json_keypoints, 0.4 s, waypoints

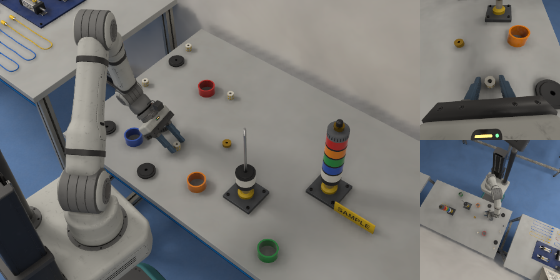R 439 129 781, 19 -68 -70, -96 -27 1, 41. Base. Camera -240 -897 2194, 41 51 -75, 74 -67 -6
{"arm": {"points": [416.4, 211.2, 865.7, 468.3, 137.5, 780.9, 410.1, 120.9, 781.3]}, "base": [0.0, 0.0, 0.000]}

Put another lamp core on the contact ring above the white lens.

{"arm": {"points": [416.5, 211.1, 866.0, 453.8, 133.3, 781.2, 424.4, 125.0, 781.4]}, "base": [0.2, 0.0, 0.000]}
